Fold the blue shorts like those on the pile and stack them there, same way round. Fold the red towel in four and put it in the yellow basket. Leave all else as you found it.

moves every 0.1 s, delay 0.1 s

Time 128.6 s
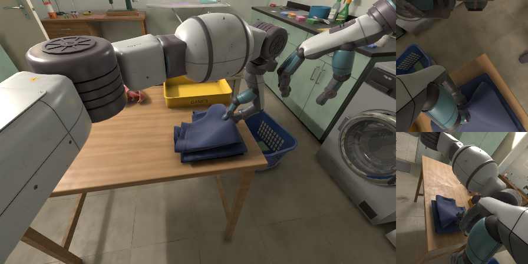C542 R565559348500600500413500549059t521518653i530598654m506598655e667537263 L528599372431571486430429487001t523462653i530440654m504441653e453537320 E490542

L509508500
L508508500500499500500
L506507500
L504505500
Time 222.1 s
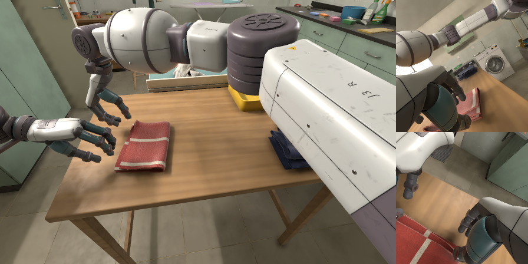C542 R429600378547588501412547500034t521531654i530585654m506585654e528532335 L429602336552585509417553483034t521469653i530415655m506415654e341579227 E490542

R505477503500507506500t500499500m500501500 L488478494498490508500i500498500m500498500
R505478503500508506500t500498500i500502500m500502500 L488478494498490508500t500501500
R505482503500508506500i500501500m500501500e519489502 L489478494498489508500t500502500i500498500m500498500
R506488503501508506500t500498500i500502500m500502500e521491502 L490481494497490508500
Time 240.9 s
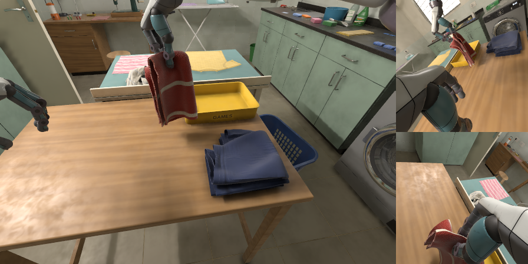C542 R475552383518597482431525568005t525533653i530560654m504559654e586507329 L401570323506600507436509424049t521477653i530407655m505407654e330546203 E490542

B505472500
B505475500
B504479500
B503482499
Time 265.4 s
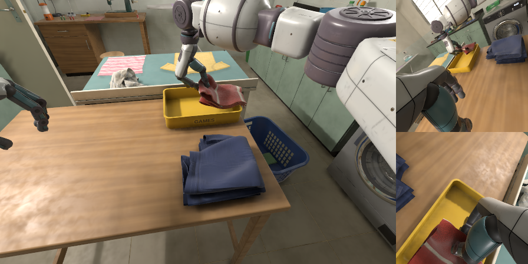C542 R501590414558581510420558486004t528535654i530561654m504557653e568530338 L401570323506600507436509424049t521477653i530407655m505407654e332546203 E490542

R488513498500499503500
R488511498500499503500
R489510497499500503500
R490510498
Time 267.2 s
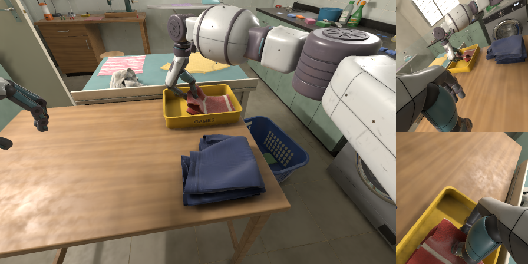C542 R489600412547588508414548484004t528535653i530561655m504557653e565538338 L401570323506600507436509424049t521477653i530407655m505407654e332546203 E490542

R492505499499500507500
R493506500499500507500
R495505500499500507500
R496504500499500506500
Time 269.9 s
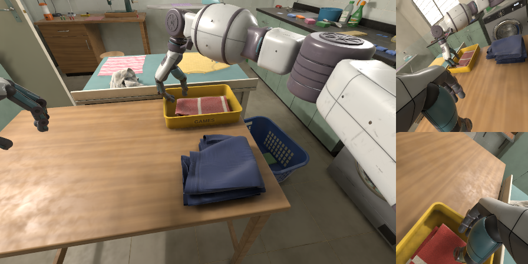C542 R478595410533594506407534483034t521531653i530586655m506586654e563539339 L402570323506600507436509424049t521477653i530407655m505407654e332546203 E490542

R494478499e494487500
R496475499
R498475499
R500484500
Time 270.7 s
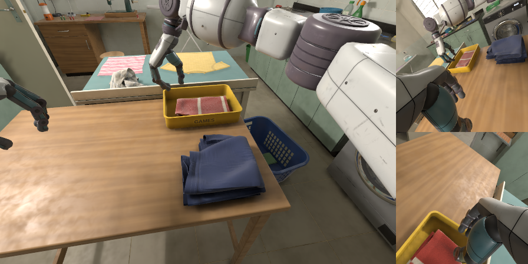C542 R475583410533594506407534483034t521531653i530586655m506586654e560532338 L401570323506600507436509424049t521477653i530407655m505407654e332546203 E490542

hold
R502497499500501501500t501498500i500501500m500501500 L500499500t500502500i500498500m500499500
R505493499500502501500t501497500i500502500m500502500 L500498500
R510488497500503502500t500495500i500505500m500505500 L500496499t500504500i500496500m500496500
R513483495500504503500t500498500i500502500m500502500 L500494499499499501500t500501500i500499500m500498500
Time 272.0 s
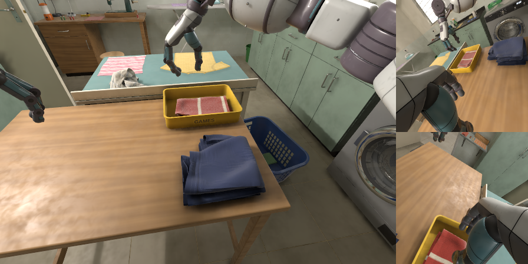C542 R490564403521598501402521501051t521522653i530594655m506594654e587527334 L402563322504600505438507422064t521484653i530400655m506400654e332546206 E490542

R520484490500507505500t500496500i500504500m500504500e529495490 L501492499499499500500t500504500i500496500m500496500
R520485489500507504500t500499500i500501500m500501500e531494487 L500492499t500501500i500499500m500499500
R521485488500507503500t500495500i500504500m500504500 L500492499500499501500t500505500i500496500m500496500
R521487488500508502500t500499500i500501500m500501500 L501492498499499501500t501501500i500499500m500499500
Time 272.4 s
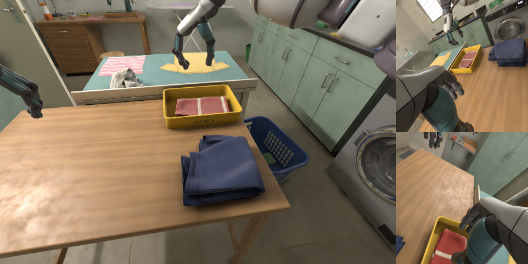C542 R499557398514599499402514511057t521519653i530597655m506597654e601526329 L402560322504600504439505421069t521487653i530397655m506397654e332546207 E490542

R521486488500508502500t500496500i500504500m500504500 L501492498499499501500t501505500i500496500m500496500
R521487487500508502500t501499500i500501500m500501500 L501492499t500501500i500499500m500499500
R521487486500508502500t501496500i500504500m500504500 L501492499499499501500t500505500i500496500m500496500
R521487486500508502500t500499500i500501500m500501500 L501492498t500501500i500499500m500499500
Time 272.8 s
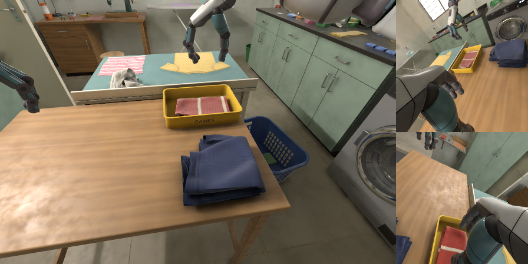C542 R509551392510599498403510524063t521516653i530600655m506600654e616524322 L402556321502600503440504420076t521490653i530394655m506394654e332545210 E490542

R522488486500508502500t500496500i500504500m500504500e527496483 L501492498t500504500i500495500m500496500
R522488485501508502500t500499500i500501500m500501500e526495481 L501492498499499500500t500501500i499499500m500499500
R522488485501508502500t500495500i500504500m500504500e526498481 L501492498t500505500i499495500m500495500
R522490484500508502500t500499500i500501500m500501500e524498481 L501492498499499501500t500502500i500499500m500498500
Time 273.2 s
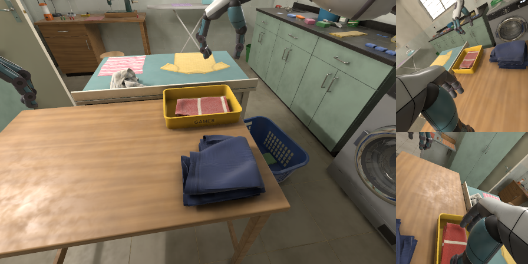C542 R519545386507600499407507536069t521514653i530603655m505603654e627523314 L403552320502600502441503419082t521493653i530391655m506391654e332545211 E490542

R523489484500507502500t500496500i500504500m500504500 L501491499t500505500i500496500m500495500
R523491483500507502500t500499500i500501500m500501500 L501493498t500502500i500499500m500498500
R523491483501508502500t500496500i500504500m500504500 L501491498500499501500t500505500i500495500m500495500
R523492483501508502500t500499500i500501500m500501500 L501492498499499501500t500502500i500498500m500499500
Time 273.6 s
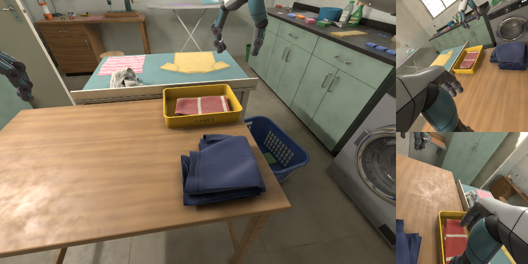C542 R527541379504600499411504545075t521511653i530606655m505606654e635522307 L403549319501600501441502419090t521497653i530387655m506387654e332545213 E490542

R522493484500507502500t500496500i500504500m500504500 L501493498499499500500t500505500i500495500m500496500
R519495486500506502500t500499500i500501500m500501500 L501495499t500502500i500498500m500498500
R513497490500505501500t500495500i500504500m500504500 L501496499t500505500i500495500m500495500
R508498493t500493500i500507500m500506500 L500497499t500506500i500493500m500493500
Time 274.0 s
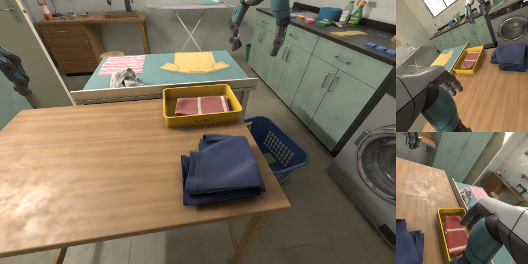C542 R537538372501600500416500555080t521508653i530609655m505609654e645523298 L403546319501600501443501418098t521502653i530383655m506383654e332544214 E490542

R504499497499501500500t500490500i500510500m500510500 Lt500509499i500492500m500490500
R501500499t500489500i500511500m500511500 Lt500509498i500493499m500490500
Rt500489500i500508500m500511500 Li500494499
Rt500489499i500510499m501511500 Lt500504499
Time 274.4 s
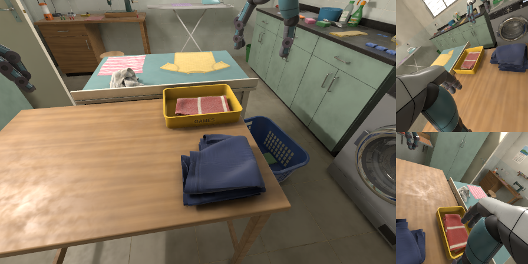C542 R539537371500600500418500557100t521498653i530619655m505618654e647524295 L403545318500600501443501418116t521510653i530373655m506373654e332544215 E490542

Rt500492499i500508499m501509500
hold
Rm500502500
hold
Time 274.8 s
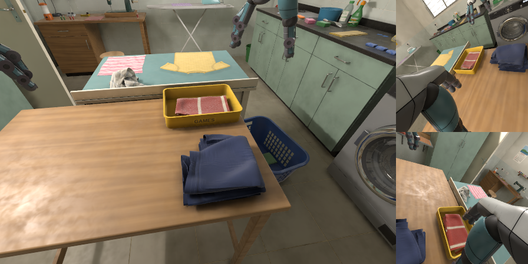C542 R539537370500600499418501557119t521487652i530629654m506630655e647524295 L403545318500600501443501418119t521514651i530370653m506370654e332544215 E490542

hold
hold
hold
hold
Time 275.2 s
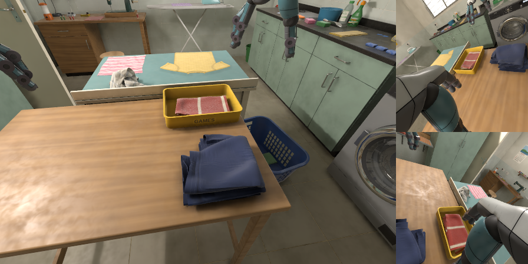C542 R539537370500600499418501557119t521486652i530628654m506630655e647524295 L403545318500600501443501418119t521514651i530370653m506370654e332544215 E490542

hold
hold
hold
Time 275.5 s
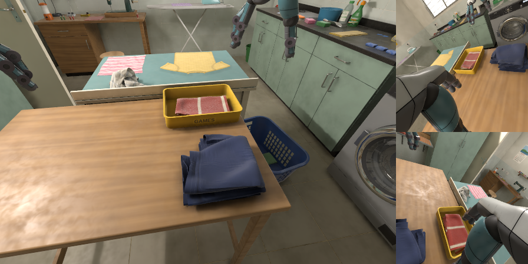C542 R539537371500600499418501557119t521486652i530628654m506630655e647524295 L403545318501600501443501418119t521514651i530370653m506370654e332544215 E490542

hold
hold
hold
hold
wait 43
done
